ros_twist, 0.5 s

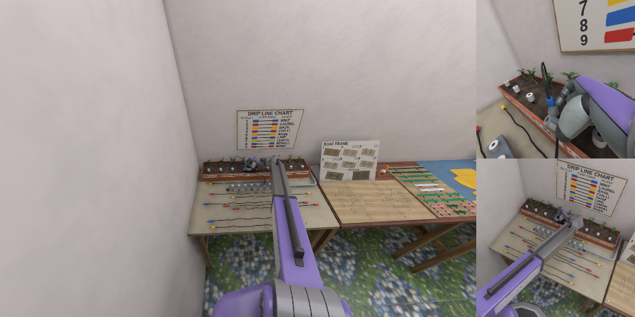R 842 -86 93, -10 76 -64, 98 18 6, 0, tips 23 37 105, 19 57 102, 7 32 70, -7 29 63, -17 31 56. Base. Camera 37 150 894, 74 -17 -64, -23 -97 0

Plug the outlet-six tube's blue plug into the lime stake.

twist: {linear: {x: 0.002, y: 0.000, z: 0.014}, angular: {x: 0.00, y: 0.00, z: 0.00}}
gripper: {position: 0.000}
thumb: {thumb_x: 0.000, thumb_y: -0.039, thumb_z: 0.031}
index: {index_x: -0.007, index_y: 0.028, index_z: 0.021}
middle: {middle_x: 0.000, middle_y: 0.000, middle_z: 0.000}
ring: {ring_x: 0.000, ring_y: 0.000, ring_z: 0.003}
little: {little_x: 0.000, little_y: 0.000, little_z: 0.000}
cmd_vel: {linear: {x: 0.000, y: 0.000}, angular: {z: 0.000}}
